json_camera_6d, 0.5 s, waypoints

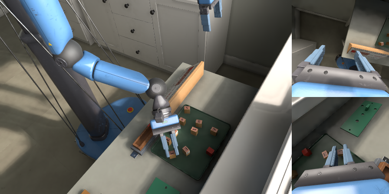R 88 188 749, 24 97 -2, -97 24 0, 21. L 266 -303 874, 29 68 67, -57 69 -46, 94. Base. Camera 737, -16 -64 -75
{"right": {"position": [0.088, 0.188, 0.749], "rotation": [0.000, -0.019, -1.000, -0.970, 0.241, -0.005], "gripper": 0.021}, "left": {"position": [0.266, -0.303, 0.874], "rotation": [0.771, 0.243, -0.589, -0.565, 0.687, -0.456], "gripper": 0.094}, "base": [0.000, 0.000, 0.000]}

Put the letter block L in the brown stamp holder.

{"right": {"position": [0.087, 0.183, 0.743], "rotation": [-0.005, -0.018, -1.000, -0.972, 0.235, 0.001], "gripper": 0.000}, "left": {"position": [0.266, -0.303, 0.874], "rotation": [0.771, 0.243, -0.589, -0.565, 0.687, -0.456], "gripper": 0.094}, "base": [0.000, 0.000, 0.000]}
